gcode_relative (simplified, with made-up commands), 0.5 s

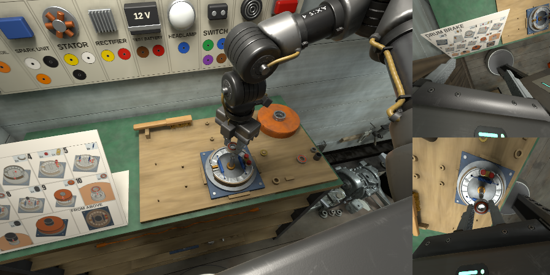R 435 -208 165, 1 -1 -100, -90 -43 0, 33. L 372 343 496, 16 -15 -97, -55 -83 4, 110. Base. Head -18 50. Camera 122 -23 630, 61 -20 -77, -31 -95 0

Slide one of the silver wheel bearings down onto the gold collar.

T1 G91 G1 X-3.3 Y4.0 Z-5.0 A0.0 B0.1 C-0.4 S1.3
